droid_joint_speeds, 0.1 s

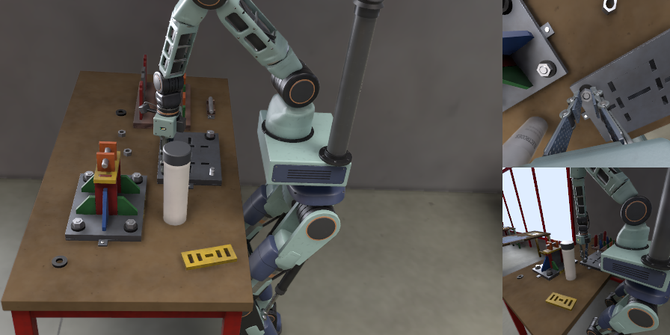R joints -13 38 -29 132 53 22 -46, 368 -81 803, 0 0 -100, -26 -97 0, 23. Torso joints 363. Base. Camera 347 1423 1839, -13 -82 -56, -99 9 10

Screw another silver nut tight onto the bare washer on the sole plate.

[-0.38, 0.17, -0.45, 0.00, 0.52, 0.27, 1.58, 0.91, 0.002, 0.000, 0.000, 0.00]
